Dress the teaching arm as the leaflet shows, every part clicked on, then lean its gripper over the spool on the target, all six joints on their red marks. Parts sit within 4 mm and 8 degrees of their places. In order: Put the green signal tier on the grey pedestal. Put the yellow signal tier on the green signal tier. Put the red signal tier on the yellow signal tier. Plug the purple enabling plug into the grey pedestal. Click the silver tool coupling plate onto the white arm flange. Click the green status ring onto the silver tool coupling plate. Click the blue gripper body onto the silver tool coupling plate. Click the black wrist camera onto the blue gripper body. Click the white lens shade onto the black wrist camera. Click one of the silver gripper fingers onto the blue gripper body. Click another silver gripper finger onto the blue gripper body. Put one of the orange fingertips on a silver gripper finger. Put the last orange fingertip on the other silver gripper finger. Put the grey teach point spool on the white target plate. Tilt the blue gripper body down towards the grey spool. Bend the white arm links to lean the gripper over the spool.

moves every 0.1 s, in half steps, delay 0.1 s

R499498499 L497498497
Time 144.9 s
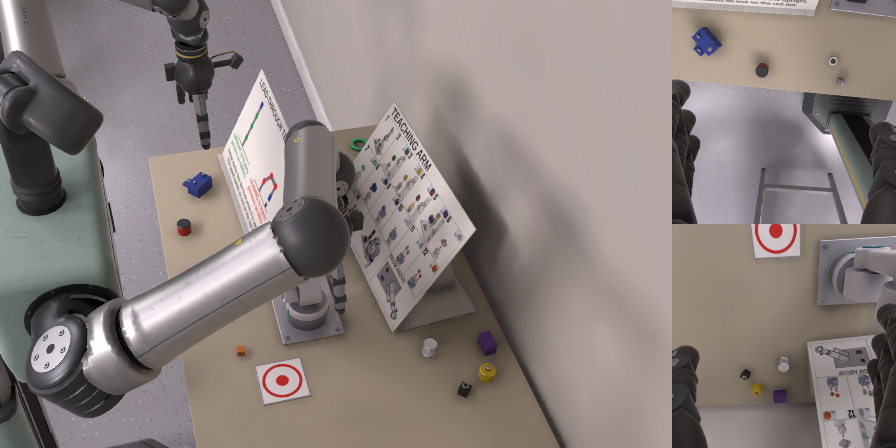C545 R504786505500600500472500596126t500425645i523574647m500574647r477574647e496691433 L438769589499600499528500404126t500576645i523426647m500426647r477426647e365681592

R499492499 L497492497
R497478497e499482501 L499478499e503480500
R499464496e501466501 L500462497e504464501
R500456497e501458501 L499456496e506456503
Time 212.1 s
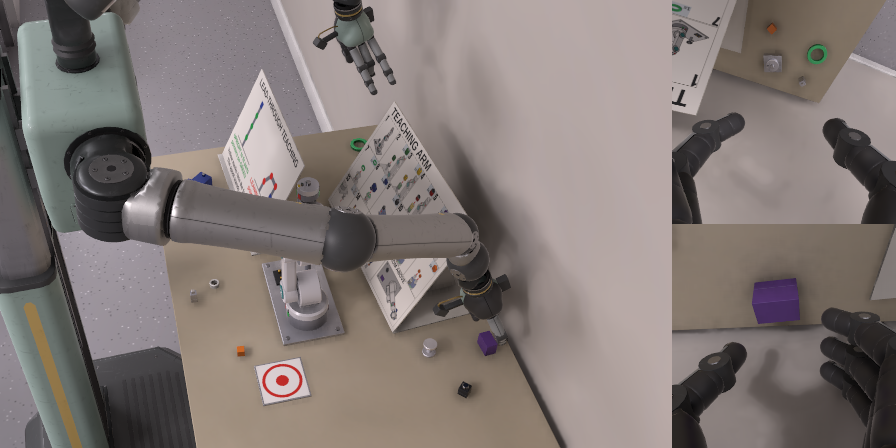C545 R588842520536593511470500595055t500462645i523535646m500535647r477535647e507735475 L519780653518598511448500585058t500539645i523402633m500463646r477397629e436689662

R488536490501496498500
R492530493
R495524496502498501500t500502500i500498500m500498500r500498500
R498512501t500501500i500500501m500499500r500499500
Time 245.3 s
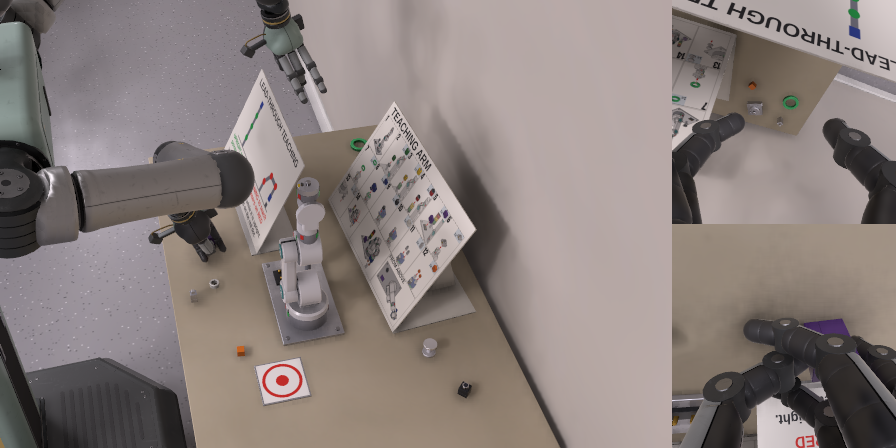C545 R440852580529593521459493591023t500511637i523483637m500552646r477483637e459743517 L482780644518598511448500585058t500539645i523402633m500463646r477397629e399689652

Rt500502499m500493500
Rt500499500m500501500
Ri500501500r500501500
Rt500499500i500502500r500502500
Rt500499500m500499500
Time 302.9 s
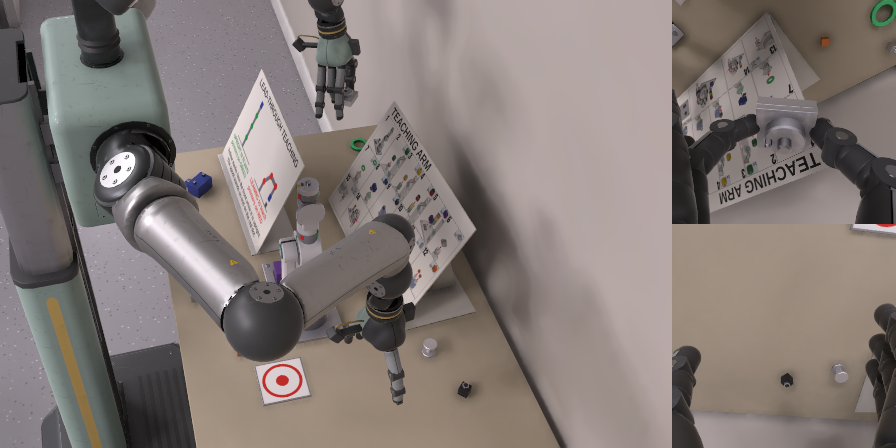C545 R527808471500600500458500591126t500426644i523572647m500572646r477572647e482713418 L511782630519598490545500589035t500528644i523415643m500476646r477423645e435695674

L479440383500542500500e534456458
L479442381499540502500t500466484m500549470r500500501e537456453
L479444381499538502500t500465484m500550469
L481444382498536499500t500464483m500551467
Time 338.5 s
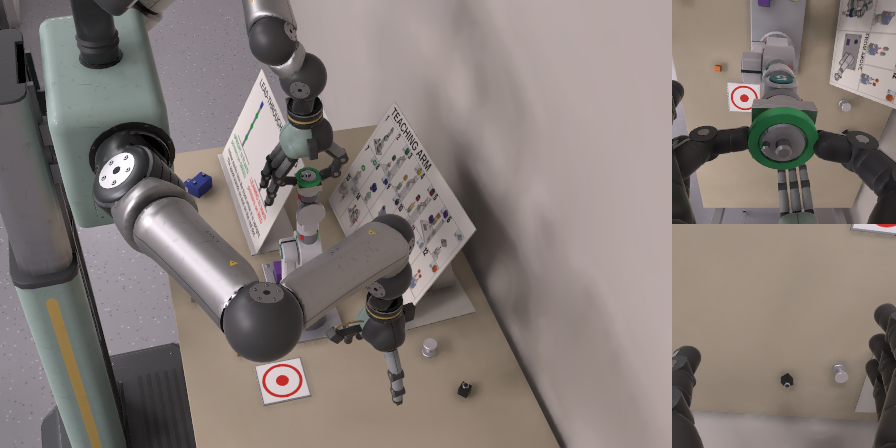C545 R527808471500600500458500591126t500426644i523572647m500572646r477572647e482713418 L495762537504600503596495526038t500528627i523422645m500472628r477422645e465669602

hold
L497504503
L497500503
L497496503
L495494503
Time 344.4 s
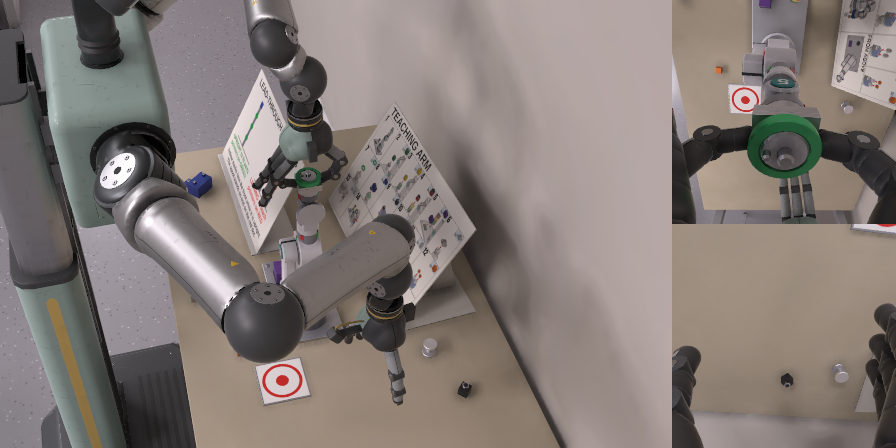C545 R527808471500600500458500591126t500426644i523572647m500572646r477572647e482713418 L495764538504600503597496526038t500529628i523411640m500474629r477414641e466669603

hold
L498500501i500499499m500513496r500504502
L498496501
L496494501i500497498r500503501e495494494
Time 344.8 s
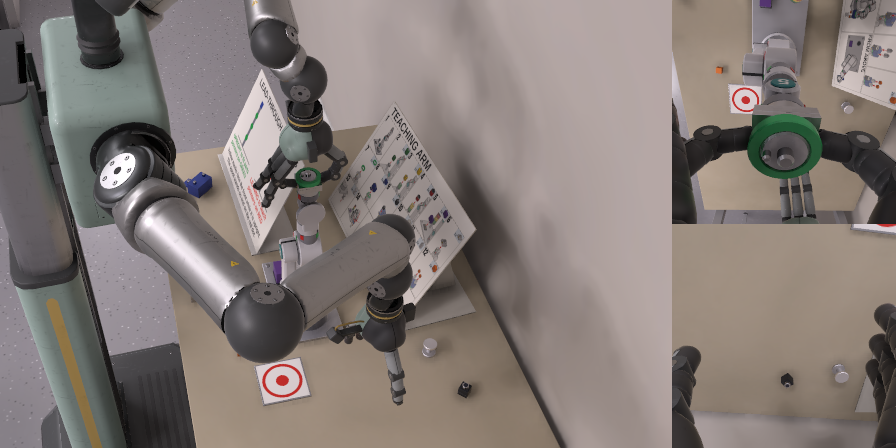C545 R527808471500600500458500591126t500426644i523572647m500572646r477572647e482713418 L495764538503600503597496526037t500529628i523414642m500474629r477419643e466669603

L496494501e493492496
L495494503
hold
hold
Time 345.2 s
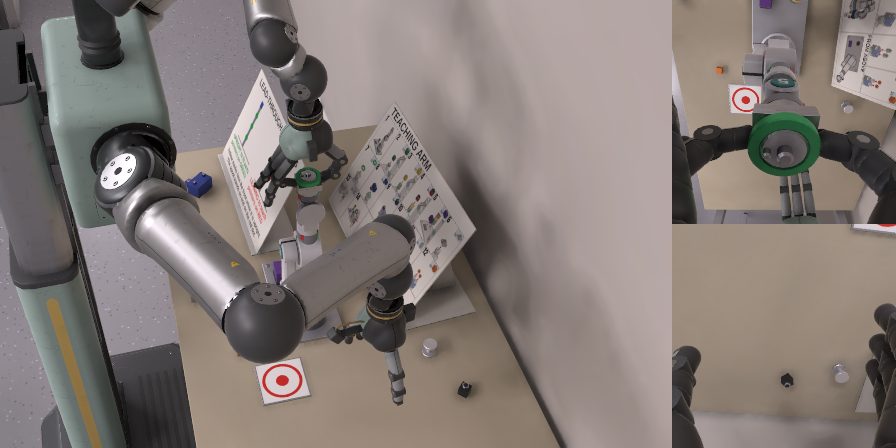C545 R527808471500600500458500591126t500426644i523572647m500572646r477572647e482713418 L495763538503600504597496526038t500529628i523414642m500474630r477422645e465668602

L496494501
L496492501
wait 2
L498496501
Lt500492497i500498499m500511496r500501500
Lt500497499i500499500m500504499r500501500
Lt500501500m500500501r500499500
L496498501i500501500m500499500r500499500
Lt500501499
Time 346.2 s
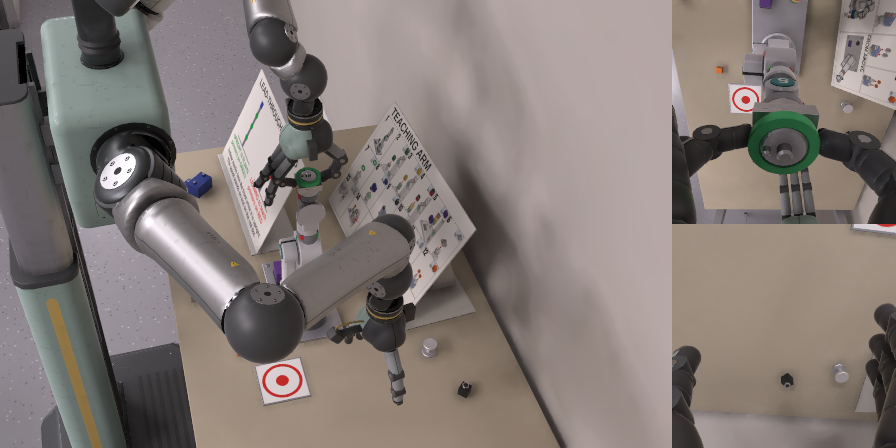C545 R527808471500600500458500591126t500426644i523572647m500572646r477572647e482713418 L495763538504600503597496526040t500530629i523414642m500472632r477422644e465668602

Lt500501499m500499499
Lt500503499i500496497m500497499r500499499
Lt500506504i500494496m500493502r500491496
L497498503t500507505i500488492m500493503r500484491
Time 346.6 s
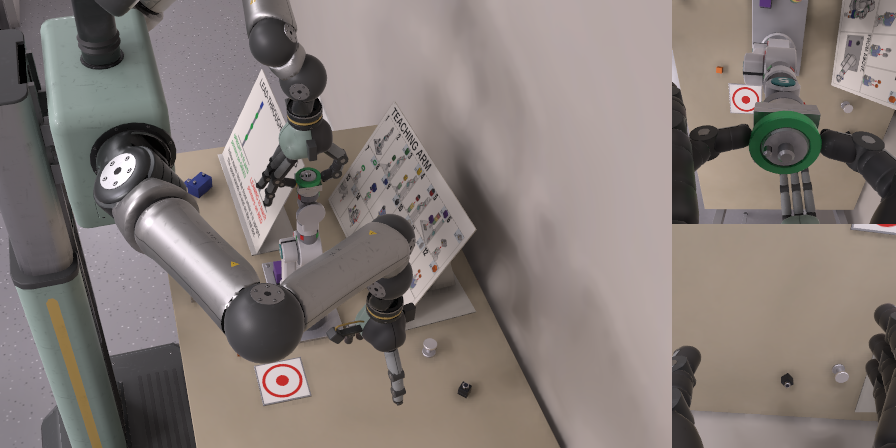C545 R527808471500600500458500591126t500426644i523572647m500572646r477572647e482713418 L495763538504600503597496526044t500533628i523418644m500470631r477421644e465668602

Lt500503503i500482488m500496503r500484490
Li500485489r500487491
L498490501t500499500i500490493r500490493
L498484501r500494495
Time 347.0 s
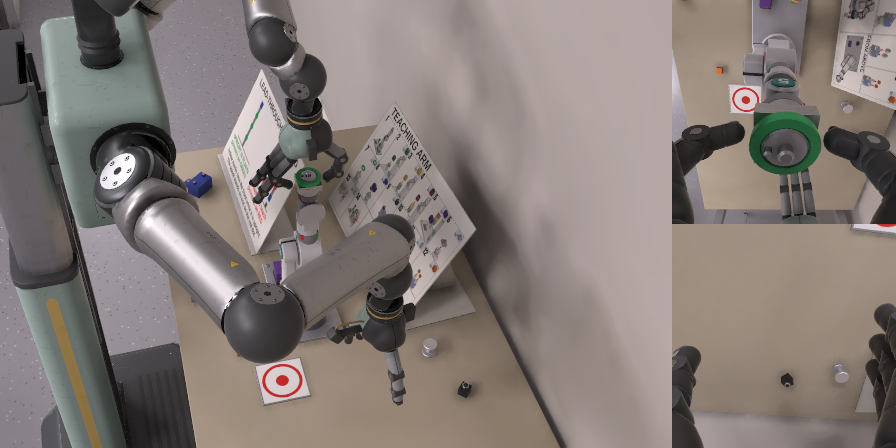C545 R527808471500600500458500591126t500426644i523572647m500572646r477572647e482713418 L494763538504600504597496526054t500537633i523406637m500465634r477402633e465668602

L498488501i500496497r500497497
Li500495496r500497498
Li500495495r500497498
L498498501t500498498m500502498r500497497
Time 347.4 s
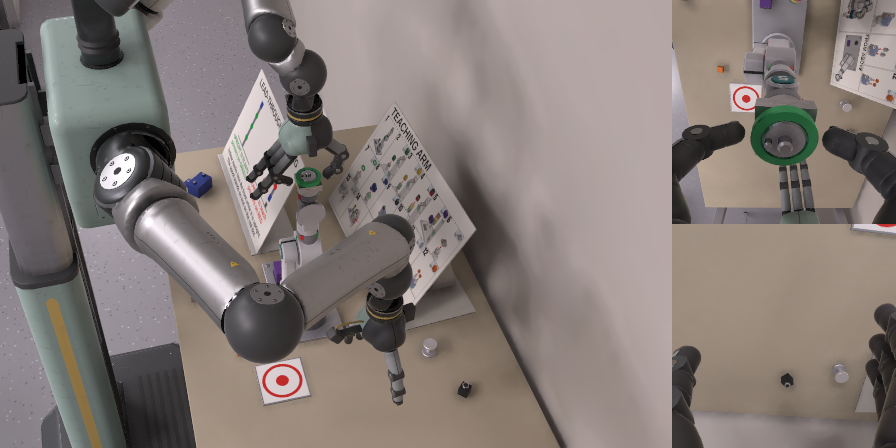C545 R527808471500600500458500591126t500426644i523572647m500572646r477572647e482713418 L495761538504600503597496526053t500536633i523401632m500465634r477399631e464667602

Lt500495496m500505496
hold
Lm500504498
Lm500504499
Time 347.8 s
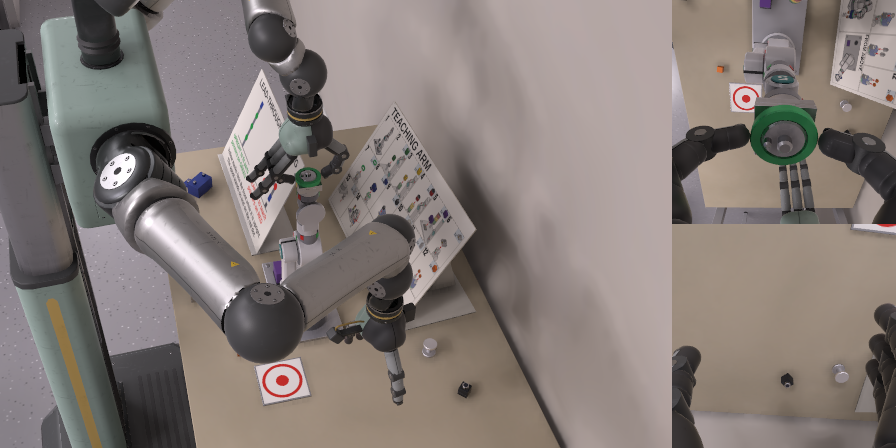C545 R527808471500600500458500591126t500426644i523572647m500572646r477572647e482713418 L495761538504600504597496526044t500532628i523402633m500470631r477400632e464667602

Lt500499500m500505500
Lt500498501m500502500
Lt500495501m500499500
Lt500497500m500503499
Lt500494498i500498498m500509497r500499499
Lt500492497i500501501m500515494r500503502
Lt500491496i500504503m500517493r500506504
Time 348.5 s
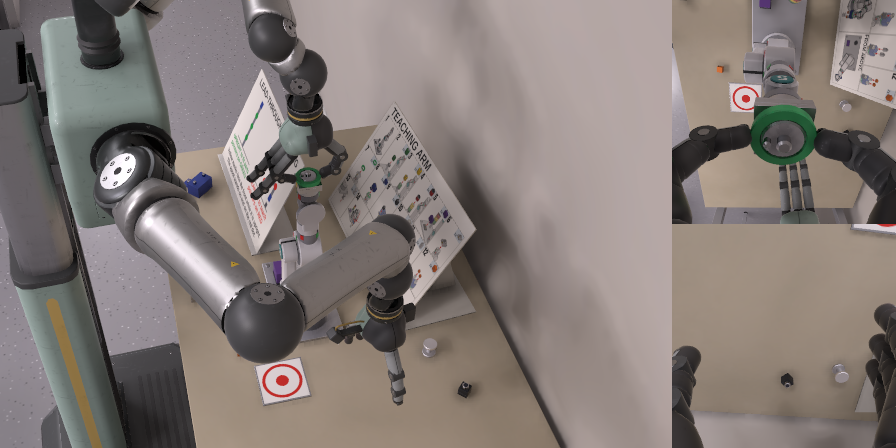C545 R527808471500600500458500591126t500426644i523572647m500572646r477572647e482713418 L495761538504600504597496526040t500530629i523402633m500472631r477401632e464667602

Lt500491497i500505504r500506504
Li500505504m500515494r500503502
Li500505504r500501500
Lr500499499
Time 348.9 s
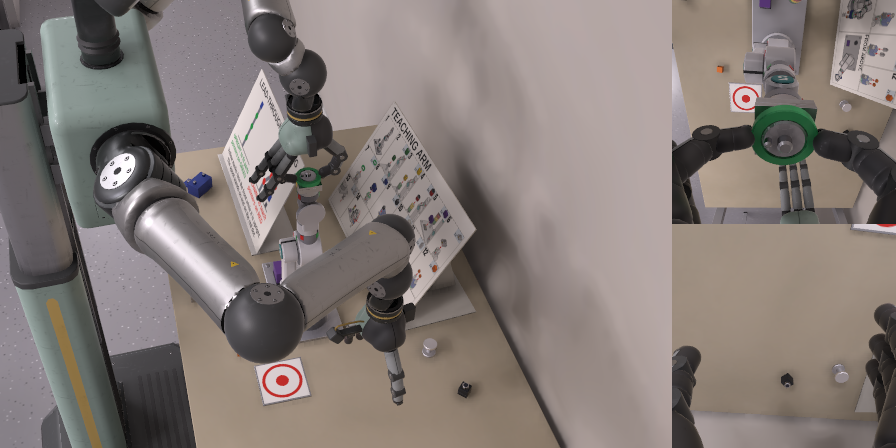C545 R527808471500600500458500591126t500426644i523572647m500572646r477572647e482713418 L495761538504600504597495526038t500529629i523407637m500473630r477412640e464667602

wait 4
L496500501
hold
hold
L496498501
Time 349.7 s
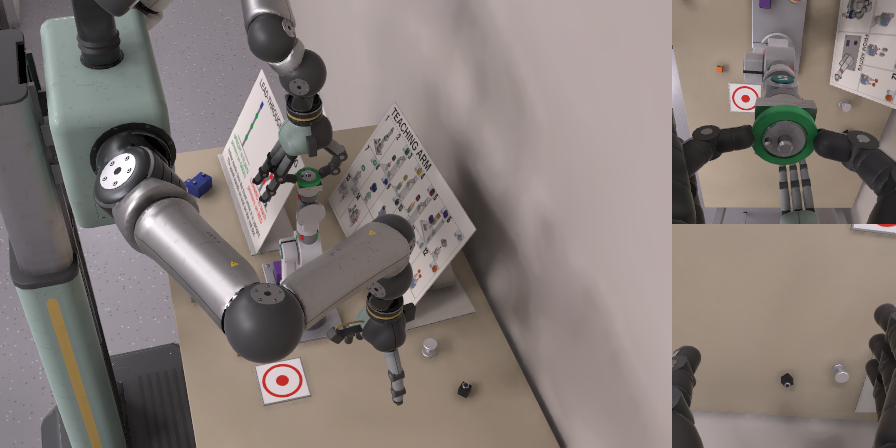C545 R527808471500600500458500591126t500426644i523572647m500572646r477572647e482713418 L495761538504600504597495526038t500529629i523412641m500473630r477415643e464667602

L496496501
L496494501
L496494501
L496494501
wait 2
Ri500502499r500502499
Rt500499500i500510496m500501500r500510496
Ri500519491m500502500r500516493
Rt500498500i500522488r500520489
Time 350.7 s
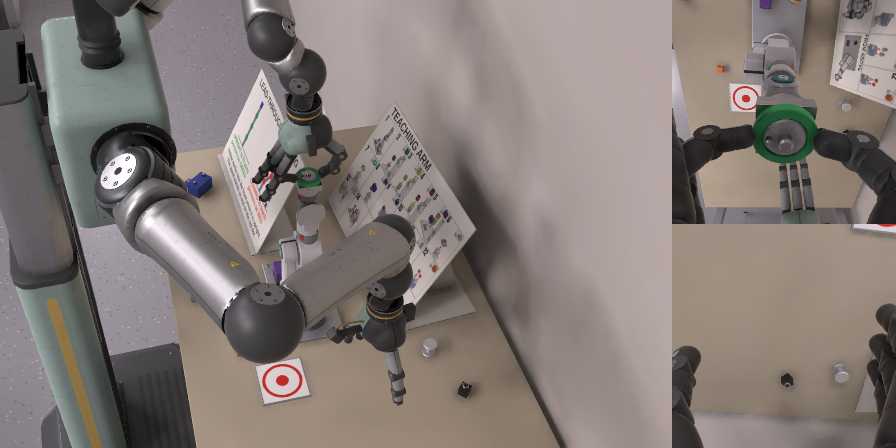C545 R527808471500600500458500591126t500426644i523574646m500572646r477575645e482713418 L494760538504600504597495526038t500529629i523412641m500473631r477415643e464667602

Ri500521487m500501500r500519488 Lt500490496r500496497
Ri500514490r500515489
Rr500510493
Ri500502498
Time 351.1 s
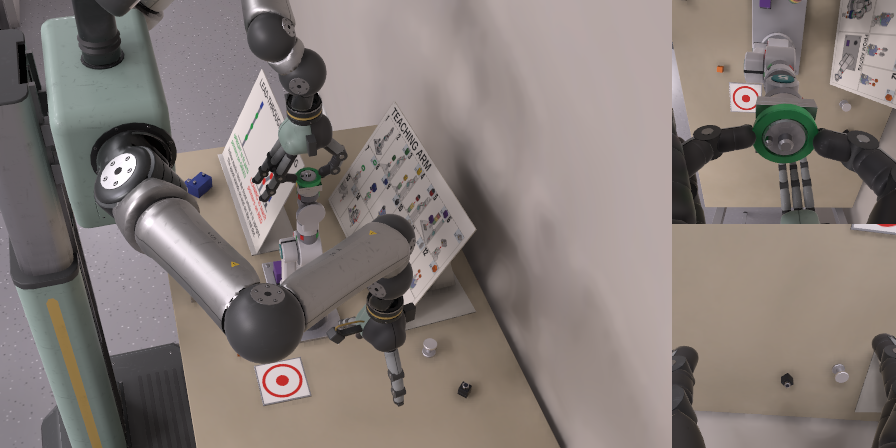C545 R527808471500600500458500591126t500424644i523601631m500574646r477598633e482713418 L495760538504600504597495526038t500529629i523412641m500473631r477416643e464667602

hold
Rt500505500m500496500 Lt500495498i500499500m500508497r500497498
Rt500508500m500492500 L496498501t500501500m500501500r500499500
Rt500510500m500490500 Lm500499500
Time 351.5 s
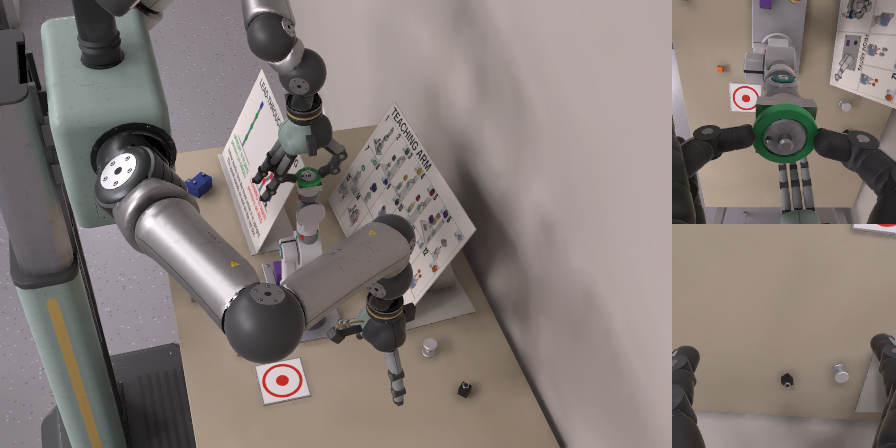C545 R527808471500600500458500591126t500427645i523600632m500571647r477603629e482713418 L494760538504600504597495526038t500529629i523413641m500473631r477417644e464667602

Rt500511500m500490500 Lt500501500
Rt500510500m500490500 L498500501t500501500m500499500
Rt500508500m500489500 Li500499500m500498500
Rt500506500m500489500 L498488506t500505501i500498499m500495500r500496497
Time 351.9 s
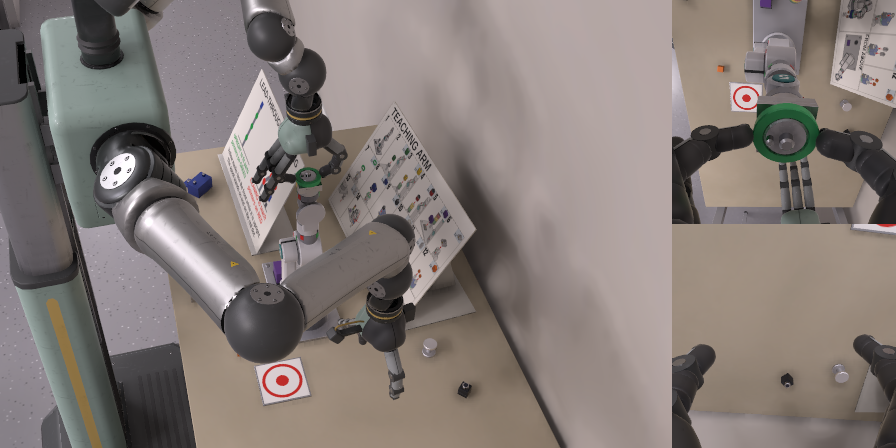C545 R527808471500600500458500591102t500439645i523600631m500558647r477603629e482713418 L494760538504600503597495526042t500531629i523412640m500472631r477416643e464667602

Rt500506500m500488500 L498468512500498500500t500506502i500492494m500495501r500489493
Rt500507500m500488500 L500466542500492500500t500504502i500494496
Rt500507500m500488500 L504488585500486500500t500501501i500489492r500489492
Rt500508500m500489500 L505514616499482502500r500492493
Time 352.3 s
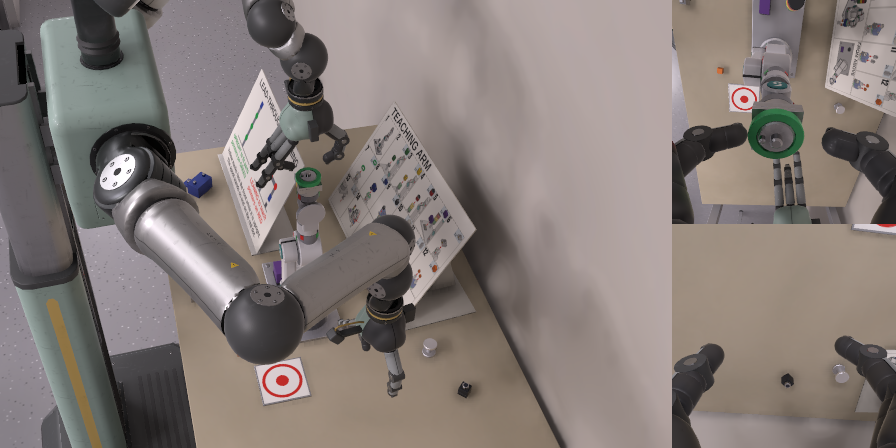C545 R527808471500600500458500591081t500446645i523600631m500544647r477603629e482713418 L495755544504600504595495529051t500536631i523406637m500467632r477407637e462665606

Rt500509500m500489500 L500532625498480501500i500493494r500493494e490518603
Rt500509500m500488500 L489540620498480499500r500495495e483520599
Rt500509500m500495500 L480544615500478500500e480526596
Rt500509500m500495500 L474546613500478500500e476532593
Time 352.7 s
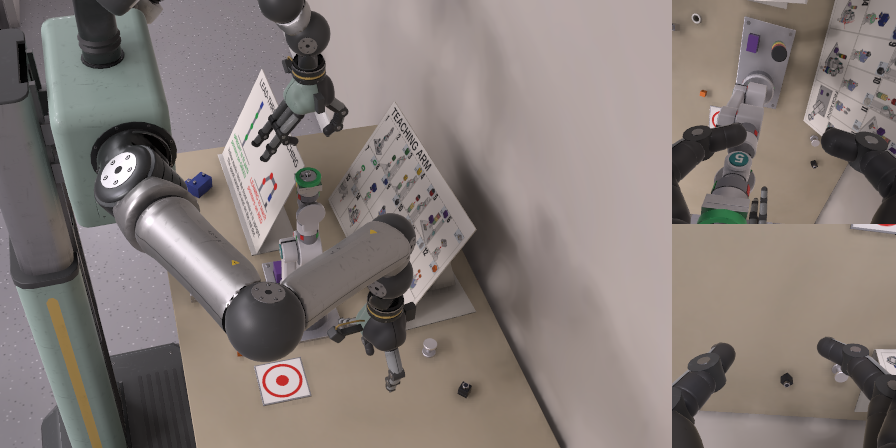C545 R527808472500600500458500591059t500454645i523600631m500531647r477603629e482713418 L494763570502600502590497544051t500535631i523400631m500467632r477399630e459668629

Rt500509500m500496500 L470548612500478500500i500498498e468534593
Rt500510500 L464548612499478502500e460536592
Rt500511500 L457548610499478502500i500498498e450538589
Rt500505499i500502498m500491498r500499501 L451550607500480500500i500497497e446540584
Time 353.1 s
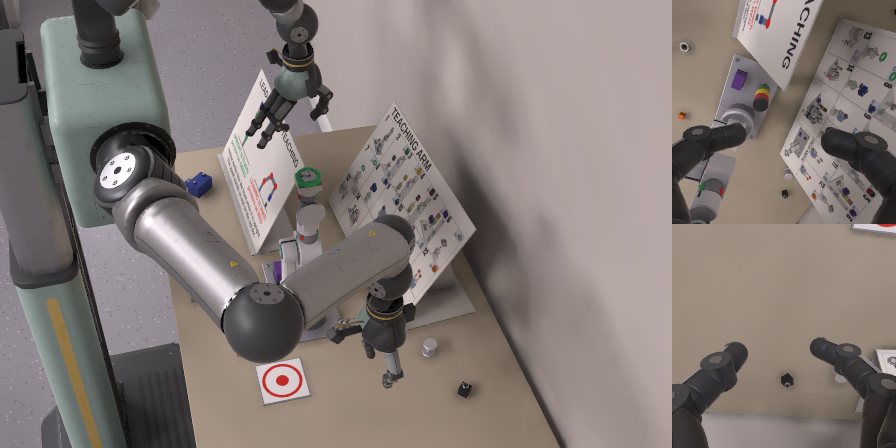C545 R527808471500600500458500591045t500464645i523600631m500527647r477603629e482713418 L487774594501600502581498558051t500535631i523400631m500467632r477398629e451675650

Rt500501499m500499500r500499500 L446550603500480500500e438544582
Rt500502499m500501500 L443550600500480500500e431548577
Rt500504500i500504496m500504501r500501499 L437552598500482500500e422554573
Ri500504496r500502498 L434554595500484500500e413558568
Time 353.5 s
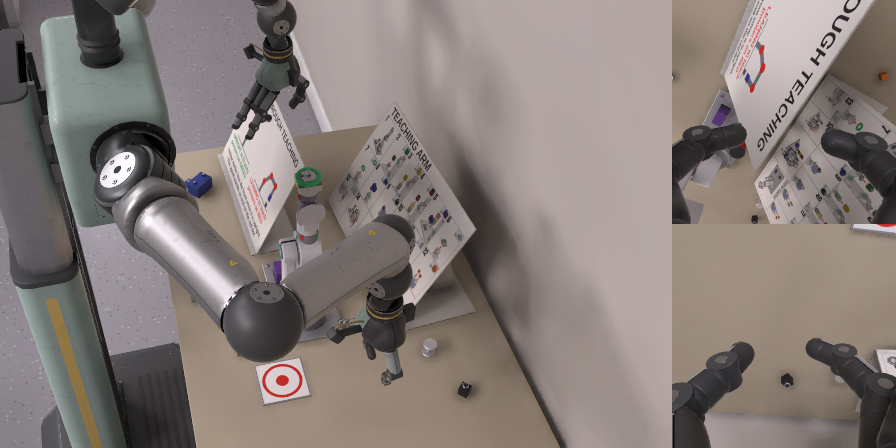C545 R527808471500600500458500591038t500469645i523600632m500525646r477599632e482713418 L475785616501600501572499570051t500535631i523399631m500467632r477398629e437685669

L431554590500484500500e407564560
Rt500501500r500504496 L428556587500486500500e399570551
Rr500504496 L425558584502488501500
L421562581502488501500
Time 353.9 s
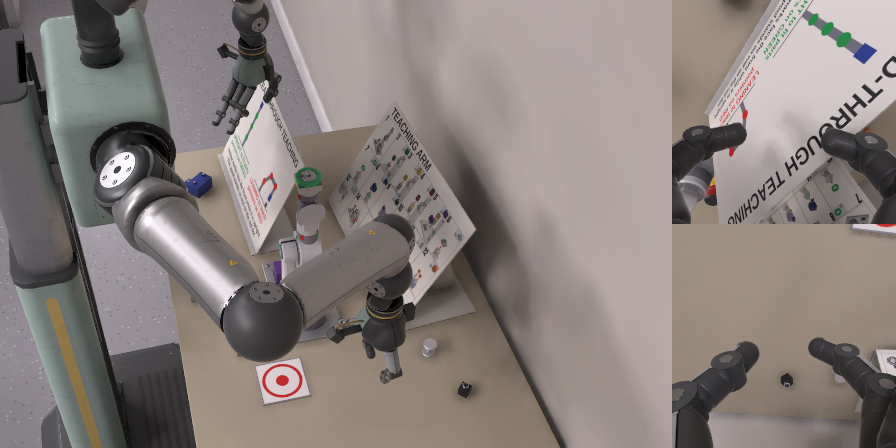C545 R527808471500600500458500591036t500472645i523600632m500526647r477599632e482713418 L460798635500600500564500577051t500535631i523399631m500467632r477398629e415700683

L421564575500490500500
L422568571500492500500
L422574566502492501500
L423578562502494501500e392564478
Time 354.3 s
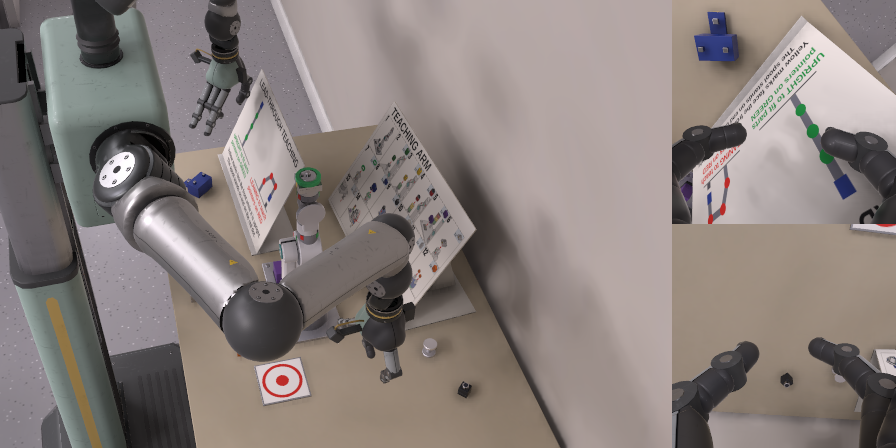C545 R527808472500600500458500591036t500472645i523600632m500526647r477599632e482713418 L444813651501600499558501581051t500535631i523399631m500467632r477398629e387721688

L426584557502496501500e409526475
L432586553502496501500e436500477
L446582542502496501500
L470560524
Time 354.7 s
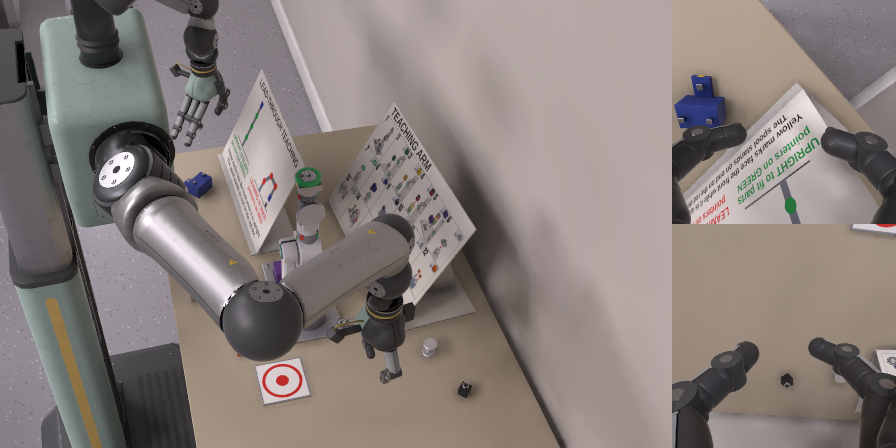C545 R527808471500600500458500591036t500472645i523600632m500526647r477599632e482713418 L429831662500600499555501584051t500535631i523399631m500467632r477398629e367729683

L489542507
L496526501
hold
hold
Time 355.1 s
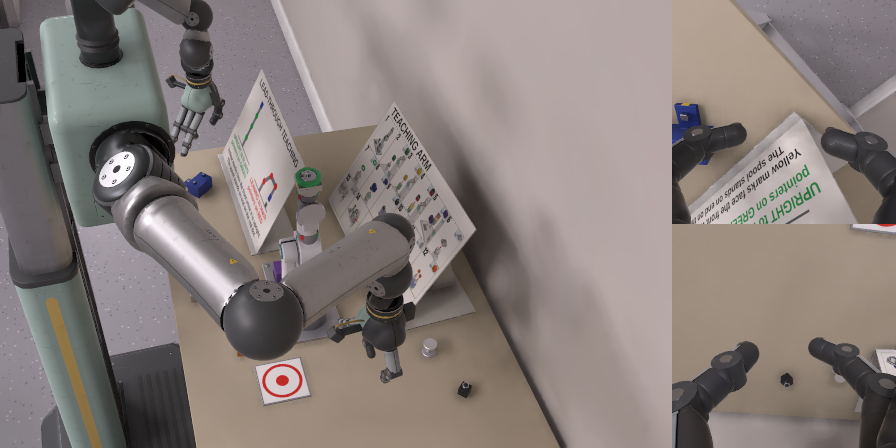C545 R527808472500600500458500591036t500472645i523600632m500526647r477599632e482713418 L427839664500600500555500584051t500535631i523399631m500467632r477398629e367729682

hold
hold
L501500498
L503498497
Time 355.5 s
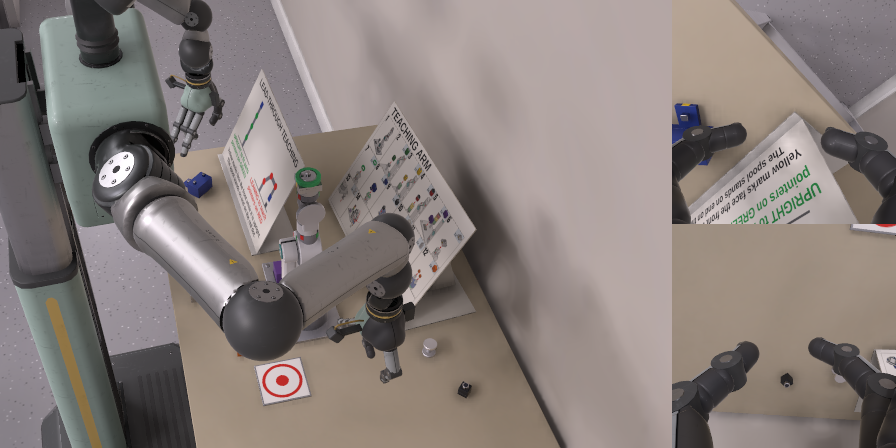C545 R527808472500600500458500591036t500472645i523600632m500526647r477599632e482713418 L427839664500600500555500584051t500535631i523399631m500467632r477398629e366729682

hold
R499500498
hold
hold
